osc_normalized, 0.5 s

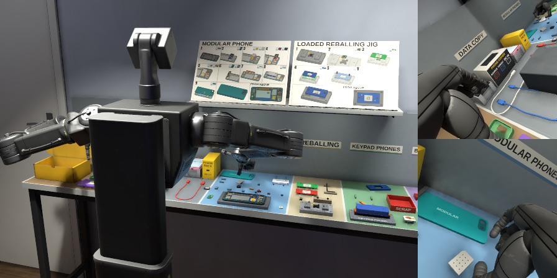R 611 -180 63, 24 18 -96, 95 -26 19, 22, tips 13 15 90, 13 64 91, 6 36 62, -9 34 56, -18 33 50. L 386 422 171, 15 -30 -94, -81 51 -29, 81, tips 13 10 103, 18 -89 104, 3 -89 105, -11 -90 102, -24 -88 86. Base. Camera -995 -499 667, 92 28 -26, 29 -96 0

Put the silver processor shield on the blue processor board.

[-0.032, -0.061, -0.040, 0.122, -0.089, -0.367, 0.44, 0.000, 0.000, 0.000, 0.000, 0.000, 0.000, 0.000, 0.000, 0.000, 0.000, 0.000, 0.000, 0.000, 0.000, 0.000, 0.000, 0.000, 0.000, 0.000, 0.000, 0.000, -1.00, 0.000, 0.000, 0.000, 0.000, 0.000, 0.000, 0.000, 0.000, 0.000, 0.000, 0.000, 0.000, 0.000, 0.000, 0.000, 0.000, 0.000, 0.000]
